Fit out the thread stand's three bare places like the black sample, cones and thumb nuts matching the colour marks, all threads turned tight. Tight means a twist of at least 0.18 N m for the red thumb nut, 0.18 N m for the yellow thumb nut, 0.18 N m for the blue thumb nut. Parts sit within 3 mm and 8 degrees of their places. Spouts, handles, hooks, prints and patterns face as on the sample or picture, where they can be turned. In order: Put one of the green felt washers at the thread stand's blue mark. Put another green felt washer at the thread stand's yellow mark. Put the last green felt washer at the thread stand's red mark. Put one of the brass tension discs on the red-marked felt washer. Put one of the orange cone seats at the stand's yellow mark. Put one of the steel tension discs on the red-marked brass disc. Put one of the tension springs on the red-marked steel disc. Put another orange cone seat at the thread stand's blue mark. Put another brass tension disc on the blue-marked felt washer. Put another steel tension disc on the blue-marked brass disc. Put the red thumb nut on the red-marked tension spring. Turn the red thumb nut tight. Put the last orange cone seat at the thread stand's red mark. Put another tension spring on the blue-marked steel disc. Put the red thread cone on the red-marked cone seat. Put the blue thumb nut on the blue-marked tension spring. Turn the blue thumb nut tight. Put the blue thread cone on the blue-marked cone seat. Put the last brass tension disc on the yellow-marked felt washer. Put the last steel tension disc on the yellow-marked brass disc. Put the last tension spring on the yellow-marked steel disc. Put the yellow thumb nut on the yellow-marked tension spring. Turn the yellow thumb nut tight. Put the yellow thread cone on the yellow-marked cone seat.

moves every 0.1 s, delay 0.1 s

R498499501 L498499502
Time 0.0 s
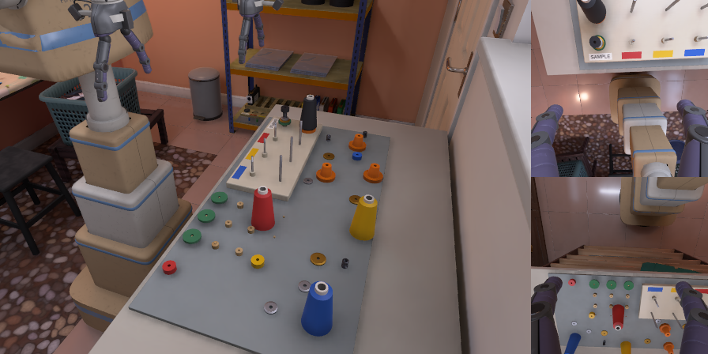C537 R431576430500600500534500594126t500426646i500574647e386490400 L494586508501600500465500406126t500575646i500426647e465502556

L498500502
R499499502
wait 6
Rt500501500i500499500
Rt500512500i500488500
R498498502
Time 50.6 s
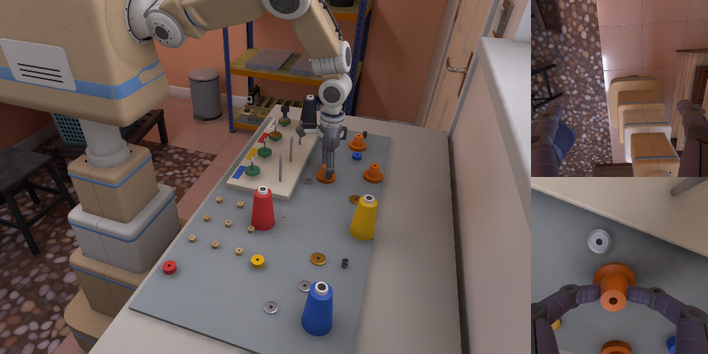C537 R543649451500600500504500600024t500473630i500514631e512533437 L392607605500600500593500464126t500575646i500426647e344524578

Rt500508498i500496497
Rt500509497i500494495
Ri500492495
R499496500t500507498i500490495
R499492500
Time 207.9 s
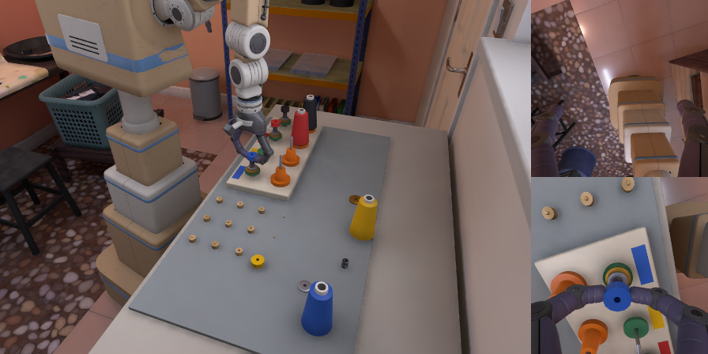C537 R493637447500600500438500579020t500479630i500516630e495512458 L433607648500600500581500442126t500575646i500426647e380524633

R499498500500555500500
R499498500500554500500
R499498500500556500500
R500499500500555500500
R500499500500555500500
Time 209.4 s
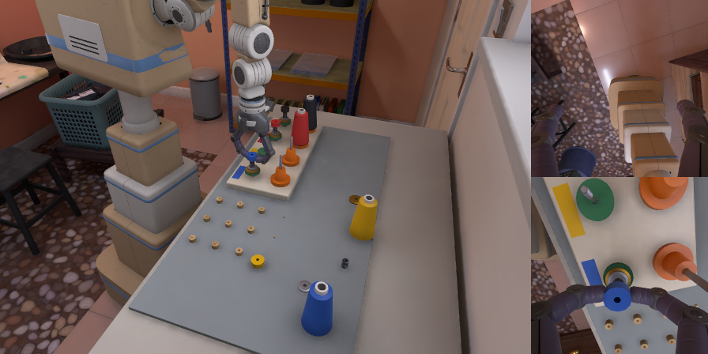C537 R494637447499600500576500435020t500480630i500516630e492511456 L433607648500600500581500442126t500575646i500426647e380524633

R499498500500501500500
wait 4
R498498500
hold
hold
R498498500500498500500t500506497i500491496
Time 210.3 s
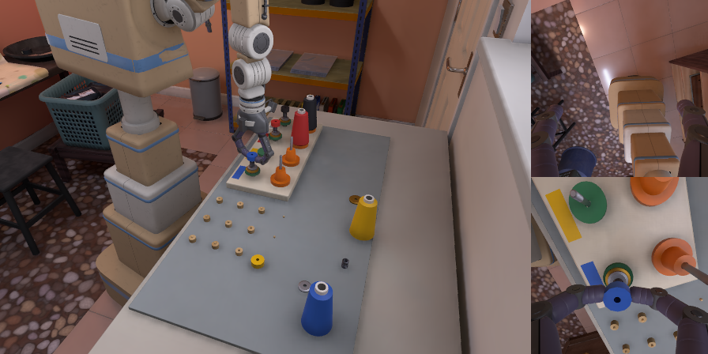C537 R494637447499600500574500433020t500480630i500516630e491511456 L433607648500600500581500442126t500575646i500426647e380524633

R498498501500495500500t500500501i500499500
R498498501500492500500t500498500i500502500
R498498500500486500500t500496500i500503500
R498499500500470500500t500492500i500507499
R499499501501455500500t500494500i500508499
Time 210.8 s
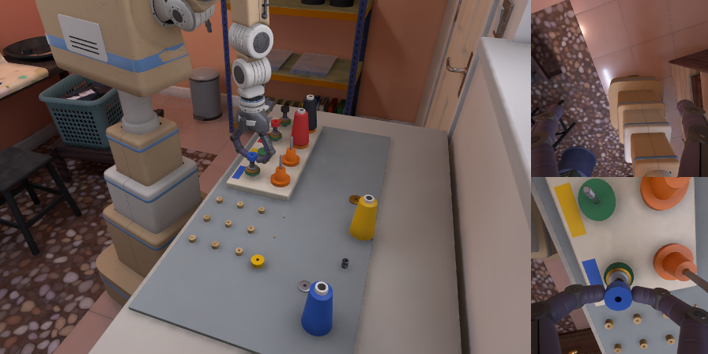C537 R494637447499600500582500443025t500477630i500519631e492511456 L433607648500600500581500442126t500575646i500426647e380524633

R499499501501448500500t500499500
R498499500500446499500i500502500
R497499500500446499500
R497498500500446500500
R497498500500445500500
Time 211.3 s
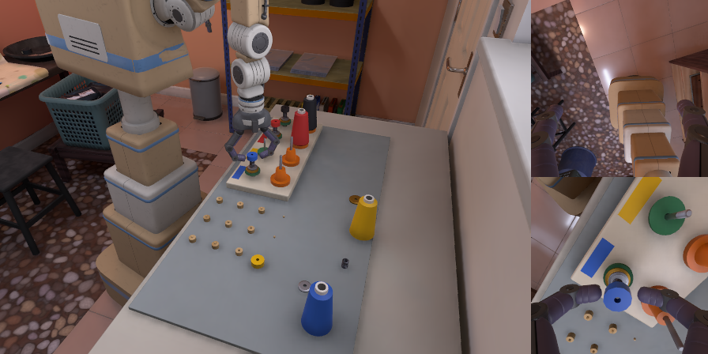C537 R494637448500600500590500543035t500474630i500526630e493511457 L433607648500600500581500442126t500575646i500426647e380524633

R498499500500446500500
R498499500500447500500
R498499500500446500500
R497499499500446500500
R497498499500446500500
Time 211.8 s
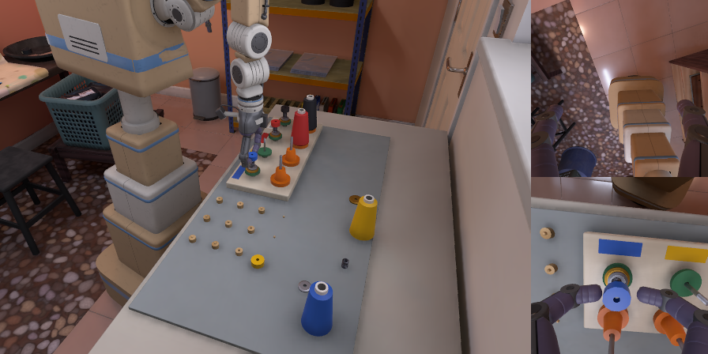C537 R493637448500600500510500600035t500474630i500525630e494512458 L433607648500600500581500442126t500575646i500426647e380524633

R498498499500446500500
R498499499500447499500
R498499498500446499500
R498498498500446500500
R499498499500445500500
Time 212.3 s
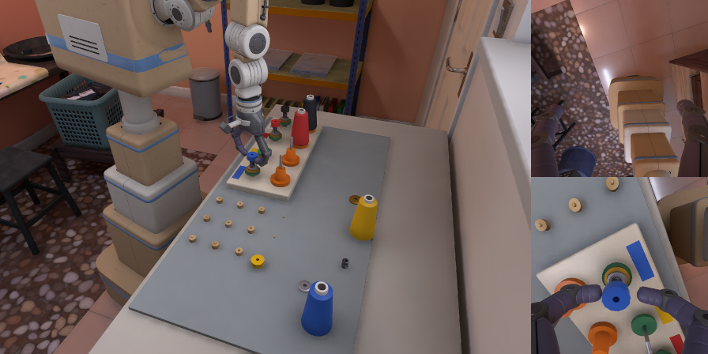C537 R493637447500600500427500569035t500474630i500525630e495512458 L433607648500600500581500442126t500575646i500426647e380524633

R500499499500446500500
R499499498500447500500
R499499499500446500500
R499499499500446500500
R500499499500445500500
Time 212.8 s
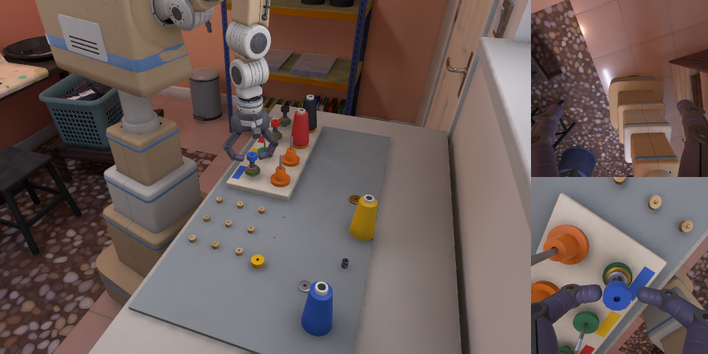C537 R493637447500600500407500463035t500474630i500525630e497512460 L433607648500600500581500442126t500575646i500426647e380524633

R500498499500446500500
R499498500500446500500
R499499500501446499500
R500499500501446499500
R500498500500446500500
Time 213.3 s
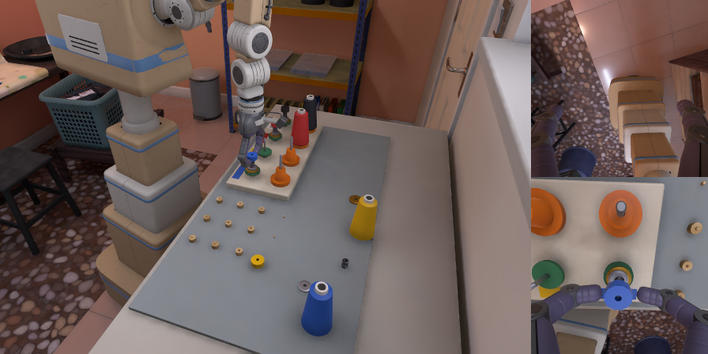C537 R494637447500600500474500403035t500474630i500525630e498513461 L433607648500600500581500442126t500575646i500426647e380524633

R499498500500450500500
R499499501500469500500
hold
hold
hold
